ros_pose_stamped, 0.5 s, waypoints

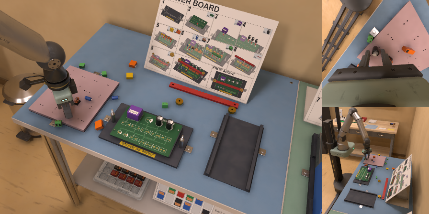R 433 -137 35, 0 -1 -100, 65 76 -1, 33. Base. Camera -4 -616 760, 61 22 -76, 40 -91 6
pose: {position: {x: 0.4332, y: -0.1373, z: 0.0349}, orientation: {x: 0.347, y: 0.938, z: -0.004, w: 0.002}}
gripper: {position: 0.0327}
base: {forward: 0.0000, left: 0.0000, turn_left: 0.000}

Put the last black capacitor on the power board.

pose: {position: {x: 0.4329, y: -0.1366, z: 0.0285}, orientation: {x: 0.621, y: 0.784, z: -0.001, w: -0.003}}
